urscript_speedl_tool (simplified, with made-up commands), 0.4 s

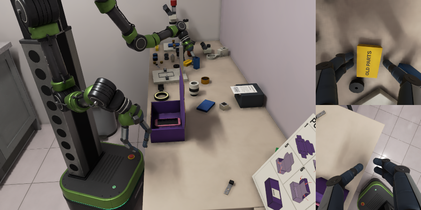R -113 601 686, 18 93 -33, -87 -1 -49, 23, tips 0 -21 146, 12 19 146, -12 20 146. L 156 704 1659, 0 100 0, 69 0 -72, 67, tips 0 43 145, 12 -42 147, -12 -42 147. Base. Camera 1482, -4 53 84, 100 8 0

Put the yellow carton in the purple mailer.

right: speedl(in_tool([0.000, 0.000, 0.000, 0.00, 0.00, 0.00]), a=5)
right: rq_move(208)
right: set_thumb([0.000, 0.000, 0.000])
right: set_index([0.000, 0.000, 0.000])
right: set_middle([0.000, 0.000, 0.000])
left: speedl(in_tool([-0.001, -0.002, 0.000, 0.00, 0.00, 0.00]), a=5)
left: rq_move(147)
left: set_thumb([0.000, -0.019, 0.000])
left: set_index([0.000, 0.018, 0.000])
left: set_middle([0.000, 0.018, 0.000])
set_base([0.000, 0.000, 0.000])
